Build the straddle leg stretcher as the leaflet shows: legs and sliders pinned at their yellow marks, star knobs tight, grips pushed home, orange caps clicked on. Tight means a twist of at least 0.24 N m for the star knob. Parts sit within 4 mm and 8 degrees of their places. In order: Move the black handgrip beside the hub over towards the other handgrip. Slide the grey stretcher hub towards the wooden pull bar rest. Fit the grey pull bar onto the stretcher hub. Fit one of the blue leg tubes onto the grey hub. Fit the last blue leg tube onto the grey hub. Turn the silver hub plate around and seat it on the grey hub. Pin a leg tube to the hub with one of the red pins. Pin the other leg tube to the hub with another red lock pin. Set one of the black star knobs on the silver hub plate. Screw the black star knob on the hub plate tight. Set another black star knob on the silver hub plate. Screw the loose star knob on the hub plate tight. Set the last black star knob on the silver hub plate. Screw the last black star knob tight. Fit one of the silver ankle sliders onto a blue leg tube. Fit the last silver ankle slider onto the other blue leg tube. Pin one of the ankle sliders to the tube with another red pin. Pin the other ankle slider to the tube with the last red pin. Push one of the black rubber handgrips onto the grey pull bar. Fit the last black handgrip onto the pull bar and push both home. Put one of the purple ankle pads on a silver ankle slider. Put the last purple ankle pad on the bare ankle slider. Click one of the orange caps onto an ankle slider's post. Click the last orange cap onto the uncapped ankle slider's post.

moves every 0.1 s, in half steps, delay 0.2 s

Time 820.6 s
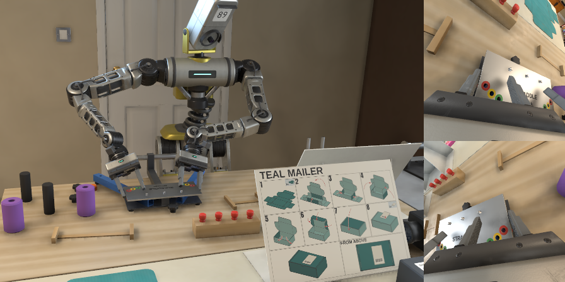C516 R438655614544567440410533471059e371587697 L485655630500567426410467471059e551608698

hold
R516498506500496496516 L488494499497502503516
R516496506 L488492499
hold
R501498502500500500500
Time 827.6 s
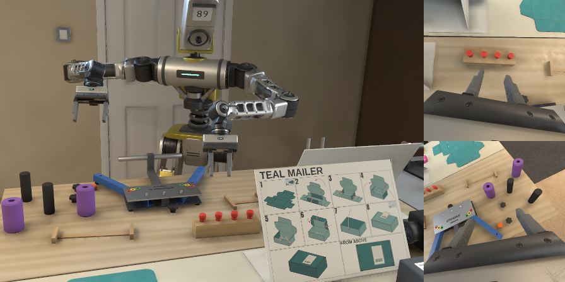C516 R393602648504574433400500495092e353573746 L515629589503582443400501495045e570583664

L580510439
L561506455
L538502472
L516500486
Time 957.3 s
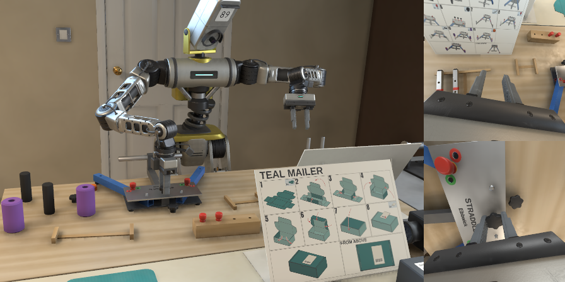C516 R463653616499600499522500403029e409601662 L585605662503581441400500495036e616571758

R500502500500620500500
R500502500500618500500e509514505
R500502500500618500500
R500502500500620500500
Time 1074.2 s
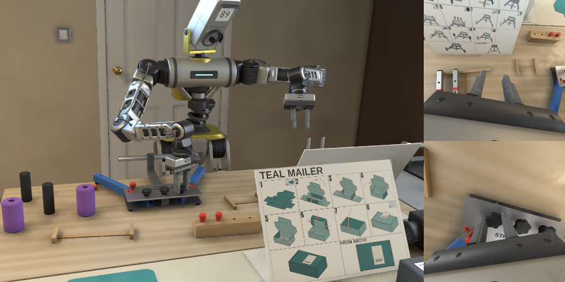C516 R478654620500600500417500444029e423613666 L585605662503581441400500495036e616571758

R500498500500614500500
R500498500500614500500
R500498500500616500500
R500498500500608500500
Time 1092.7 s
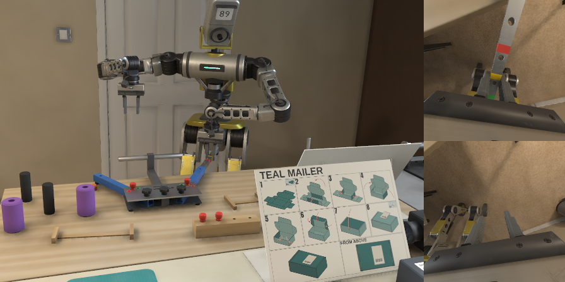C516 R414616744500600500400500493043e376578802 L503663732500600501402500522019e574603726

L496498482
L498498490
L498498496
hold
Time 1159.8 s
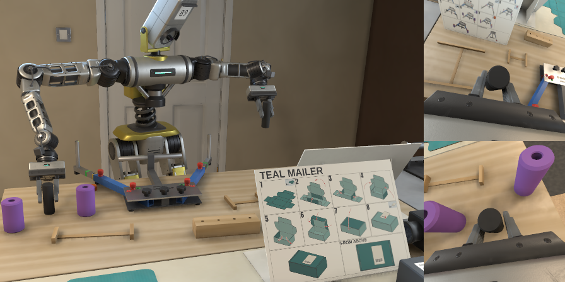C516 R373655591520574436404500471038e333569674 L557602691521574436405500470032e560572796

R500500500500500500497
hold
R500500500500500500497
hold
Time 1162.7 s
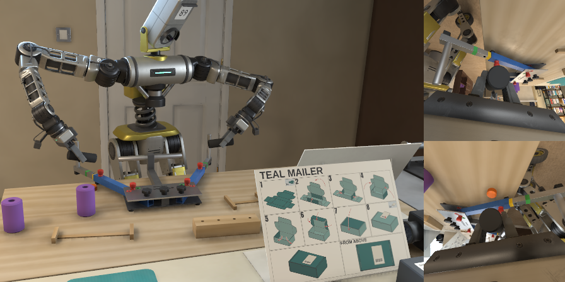C516 R387639650556581518449517585031e327551690 L510636697435572475524488404032e560588781

R538538560560524501500 L416542494e489528466
R534528537538514502500 L437524492
R528512518514506502500 L464508494
R516500506 L486500498
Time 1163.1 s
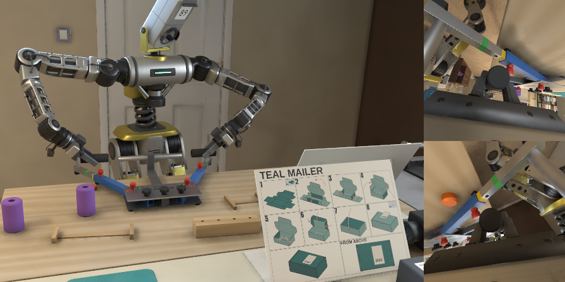C516 R396647668564564543471468590031e330559681 L490648696429567478529500404032e557597772

hold
hold
hold
L502500499500498500500
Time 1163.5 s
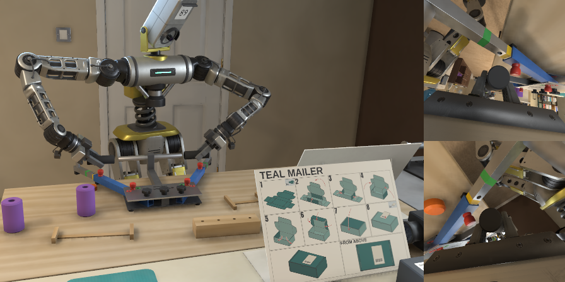C516 R398648669564563544473466590031e330560680 L487648695429567478529500404032e557597771

R500500500
hold
hold
R506500499501498497500 L496498500
R512500497501496497500 L493498499
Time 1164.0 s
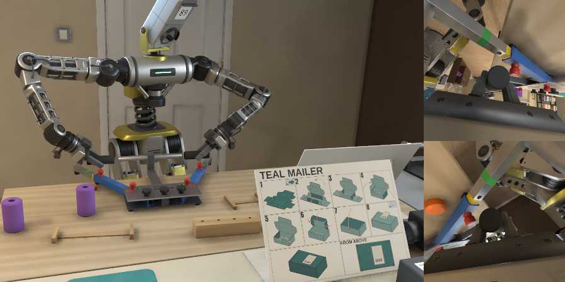C516 R398648669564563544473466590031e330560680 L487648695429567477530500405032e557597771

R514500496 L492498497501498502500
R514500496500498500500 L492498497
R515498500 L490496498
R514498502 L488496497
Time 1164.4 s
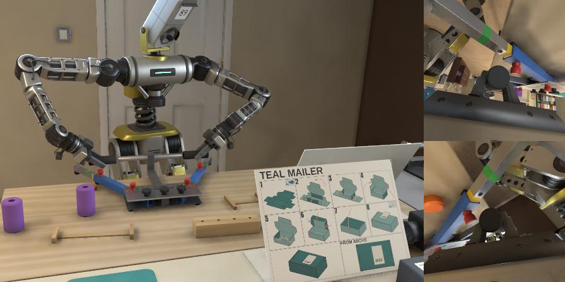C516 R401648668564562545470466589031e330562679 L486648695429567477531500405032e556598771

R512502503 L488502497
R511506504 L488506497
R513504505 L489504496
R519500507 L489498494
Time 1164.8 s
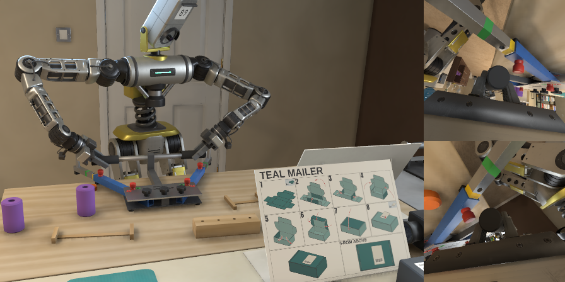C516 R403648669564563545470466589032e330562678 L483648694429567477531500405032e556598769

R527498510 L487498495
R528498509 L485498496
R522500505
L492498502500502500500
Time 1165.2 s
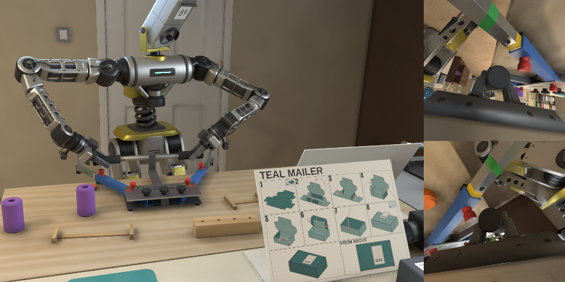C516 R405648670563563546469465589032e331563678 L481648693430567476532500405033e555599767

R514502502
L495500502501502502506
L495500502
hold
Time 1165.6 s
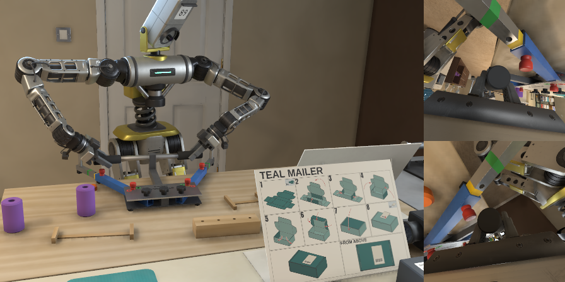C516 R406648670563563546469465589032e331564678 L480648693430567476532500405033e555599767

hold
hold
L499500503501502502506
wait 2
R508500494500506500500
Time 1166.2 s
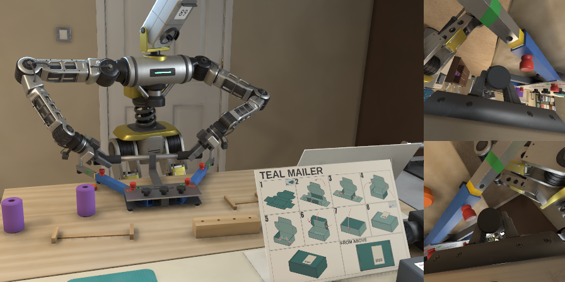C516 R406648670563563546469465589032e331564678 L480648692430567477531500405033e555599766

R503500488500508500500
R497500484500510500500
R491498484500510500500
R491498491
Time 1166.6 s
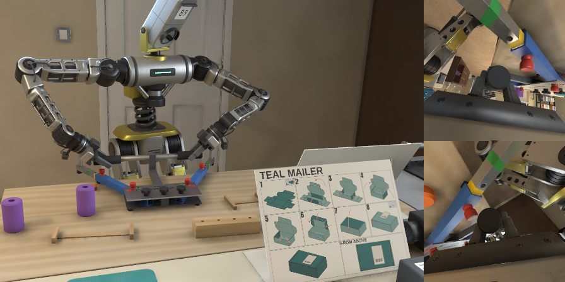C516 R406648668564562544472465590032e331563678 L480648692429567477531500405034e555600766

hold
hold
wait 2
R507500501497498503500
R513502500496498506500
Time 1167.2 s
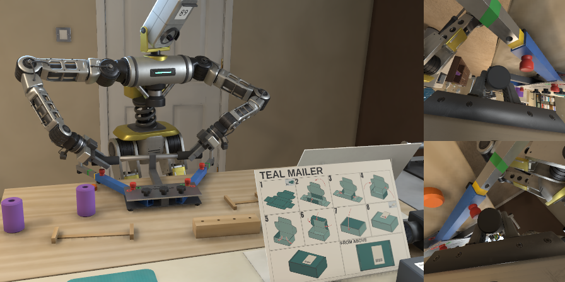C516 R405648666566563542475465590032e331563678 L480648692429567477531500405034e555599766

R517502503498498505500
R515498504
R515496504
R517494508
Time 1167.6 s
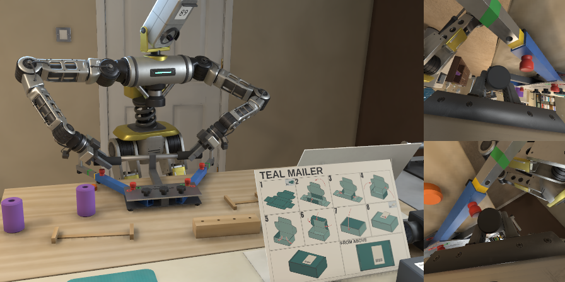C516 R407648667563566542475466591032e331563678 L480648692429567477531500405034e555599766

R514502507
R511510506
R511506504500498500497
R511498504
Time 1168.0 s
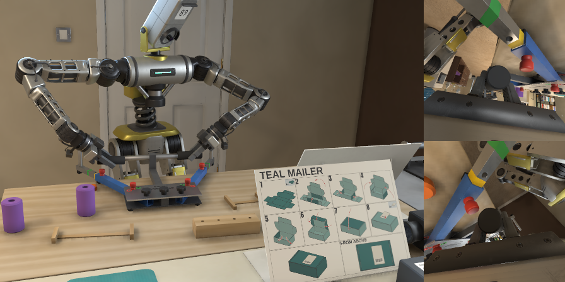C516 R410648668563565541475466591031e331565677 L480648692429567477531500405034e555599766

R516494506500500500500
R516496506
R511498506
hold
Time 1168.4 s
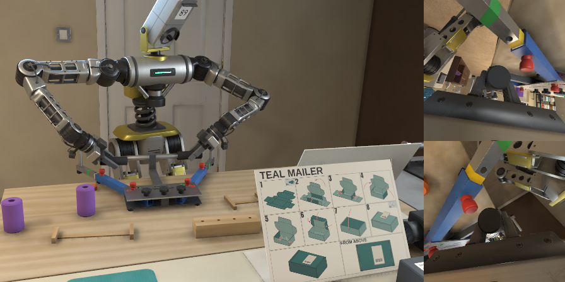C516 R413648668563566541475466591031e332566676 L480648692429567477531500405034e555599766

hold
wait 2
R503500503500498500490 L494498501500500500490
R511500506500498500490 L487498500
R524500509500500500490 L476498496
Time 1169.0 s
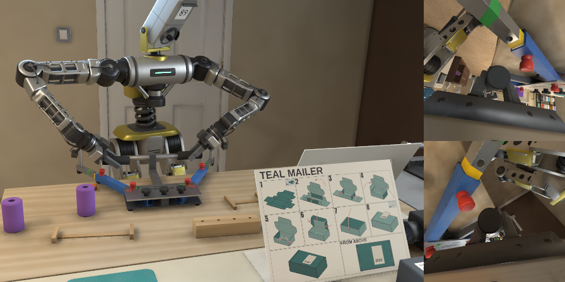C516 R414648669563566541475466591031e332566676 L480648692429567477531500405034e555599766

R538500511502500499490 L464500492
R556502516501500497490 L458500490
R573502520500502496490 L453500488
R584502521 L441500487
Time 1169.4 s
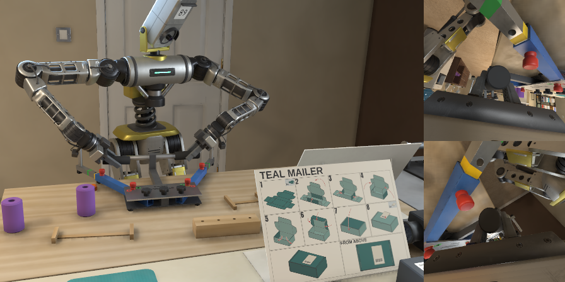C516 R414648669562567542475466591028e332567675 L477648691430568477531500405033e554600764

R588502519 L437498487
R578502517 L444498488e483510464
R576502518 L444498488
R502500499500500500500 L507502501500500500500
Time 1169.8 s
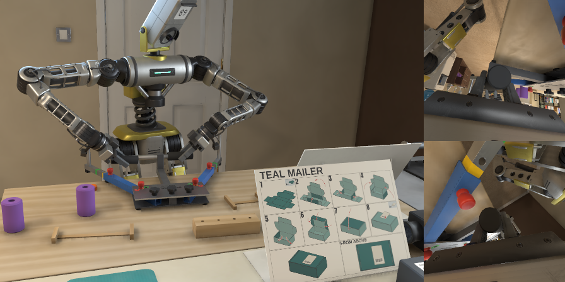C516 R422648671560567544473465590028e334572672 L471648689431569479530500404034e552602758

hold
L517502503500498500490
L502502499500498500490
L502502499500498500490
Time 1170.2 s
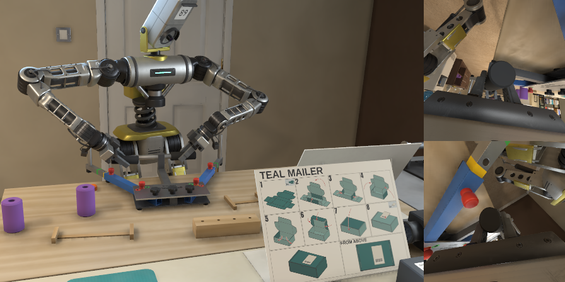C516 R423648671559567544473465590028e335572672 L471648689431569479529500404034e552601757

R497500499
R492500497
R484500494
R474500492
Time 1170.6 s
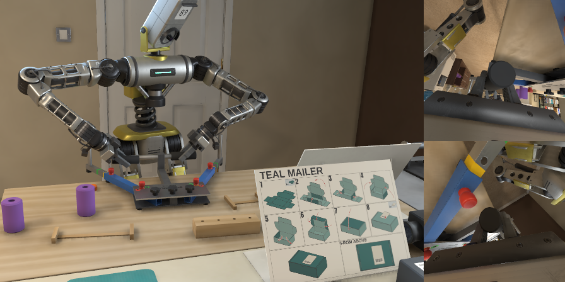C516 R422648671559567544473465590028e334572672 L471648689431569479529500404033e552601757

R466500489
R461500487
R465500490
R474500492
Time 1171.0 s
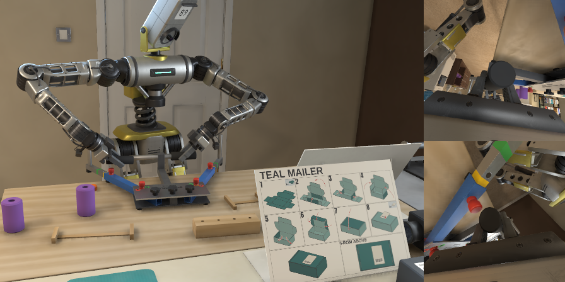C516 R415648669559567544473465590028e333568674 L471648689431569479529500404033e552601757

R485500496
R492500502
R494502507500502500500
R496502515
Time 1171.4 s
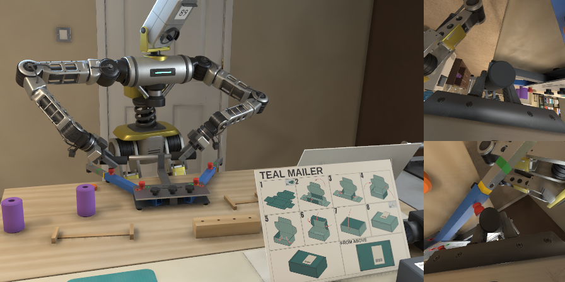C516 R412647668559567544473465590028e332566676 L471648689431569479529500404033e552601757

R492502521501504497500
R490502522501506497500
R493500519501504497500
R496498515501502497500
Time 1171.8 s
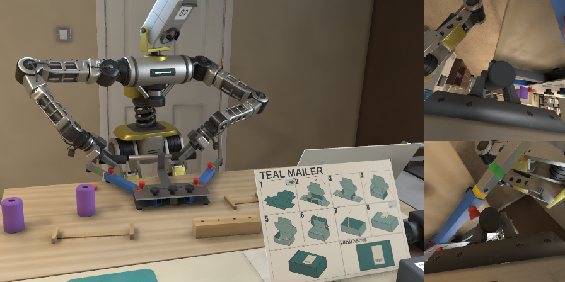C516 R410648672562566542475466591028e331563678 L471648689431569479529500404033e552601757

R497500508
hold
hold
R500500500
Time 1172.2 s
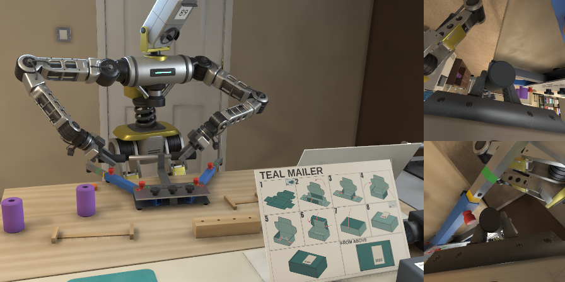C516 R409648674563566542476465591028e331562678 L471648689431569479529500404033e552601757

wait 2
R503500501502502499506
R506500504501502497500
R510502507501502497500
R510502508501502497506
R510502507501502497506
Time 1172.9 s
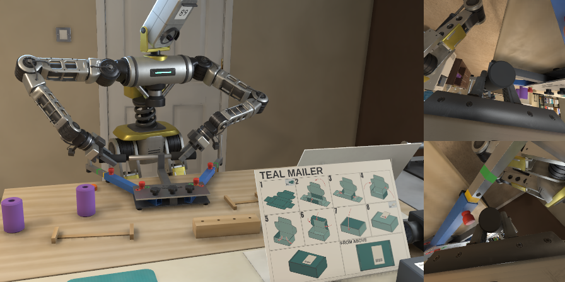C516 R410648675564564542476465591029e331562678 L471648689431569479529500404033e552601757

R506502504501500497506
R503502503
R503500501500500500506
R505498502
